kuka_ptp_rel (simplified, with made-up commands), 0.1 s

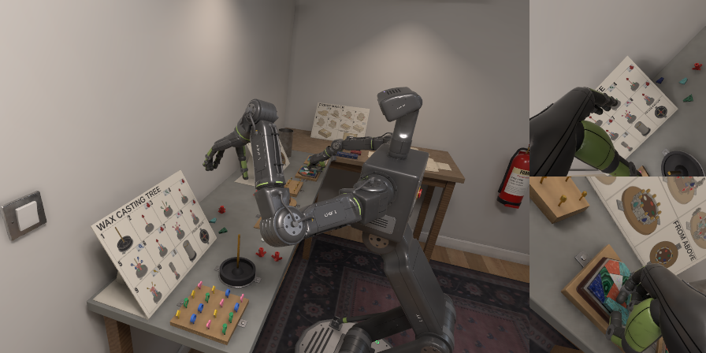R joints 67 79 -82 77 96 -35 -32, 503 -553 27, 10 -23 -97, 94 35 1, 5, tips 17 32 107, 18 59 109, 6 44 68, -10 41 61, -21 40 55. L joints 83 67 -31 104 77 -110 27, 425 391 360, 1 0 -100, -100 -1 -1, 96, tips 15 12 123, 21 -106 124, 4 -106 125, -13 -107 122, -28 -104 102. Torso joints 419. Base. Camera -108 1107 736, 45 -80 -40, -85 -52 7

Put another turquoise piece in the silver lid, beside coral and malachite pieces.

R: GRIP(2.1)
R: SET_thumb({thumb_x 0.0, thumb_y -0.5, thumb_z 0.9})
R: SET_index({index_x -0.7, index_y 1.9, index_z 1.4})
